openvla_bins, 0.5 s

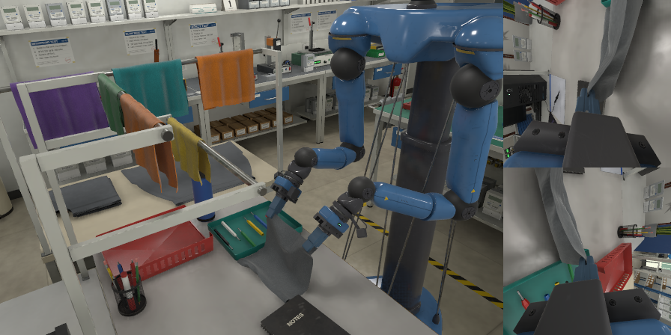R 66 156 1207, -53 84 -11, -62 -47 -63, 2. L 165 230 1051, -66 75 8, 62 48 62, 2. Base. Camera 834, -5 -89 -45

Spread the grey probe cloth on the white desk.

96 105 96 121 124 141 7 96 104 97 118 121 140 4 128 128 128
